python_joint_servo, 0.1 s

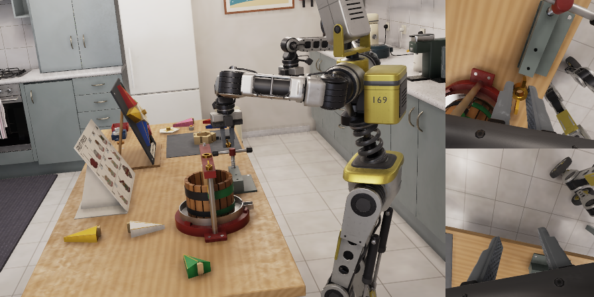R joints 118 72 -107 117 -78 94 -14, 370 -311 292, 0 0 -100, -85 53 0, 52. L joints 100 22 -108 85 -80 76 9, 485 79 194, 0 0 -100, -79 -61 0, 19. Torso joints 473. Base. Camera -412 1814 776, 45 -84 -29, -89 -45 -8
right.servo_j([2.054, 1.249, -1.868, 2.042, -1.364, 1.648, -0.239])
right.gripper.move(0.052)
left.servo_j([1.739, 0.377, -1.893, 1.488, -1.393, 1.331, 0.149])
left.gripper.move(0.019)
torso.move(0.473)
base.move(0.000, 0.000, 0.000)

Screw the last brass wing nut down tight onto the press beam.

left.servo_j([1.808, 0.502, -1.871, 1.518, -1.355, 1.404, 0.094])
left.gripper.move(0.000)
